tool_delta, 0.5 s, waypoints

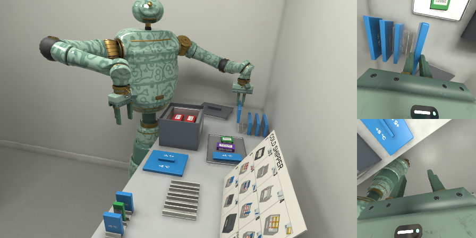R -224 406 830, 0 100 0, -54 0 -84, 56. L 371 463 1175, -1 100 0, -97 -1 24, 16. Base. Camera 1498, 1 44 90, 100 -2 0

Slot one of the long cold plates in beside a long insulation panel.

R500500500 L606642417501500499494 B500500500
